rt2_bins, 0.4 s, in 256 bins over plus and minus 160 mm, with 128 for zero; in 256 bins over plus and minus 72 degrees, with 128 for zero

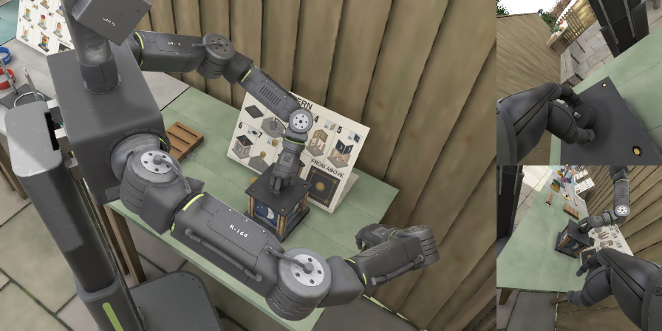R 504 -362 1054, 0 0 -100, -3 100 0, 18, tips 12 17 105, 13 61 105, 5 36 62, -8 33 55, -18 33 50. L 450 -29 960, -2 0 -100, 75 66 -1, 44, tips 12 -10 105, 20 -67 105, 5 -67 105, -9 -35 48, -19 -34 44. Base. Camera 18 -743 2020, 27 59 -76, 91 -41 1

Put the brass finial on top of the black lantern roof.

0 128 128 128 128 128 128 197 128 128 128 128 128 128 128 128 128 128 128 128 128 128 128 128 128 135 128 128 128 97 128 130 128 128 127 128 128 126 128 128 129 130 129 128 130 128 128 128
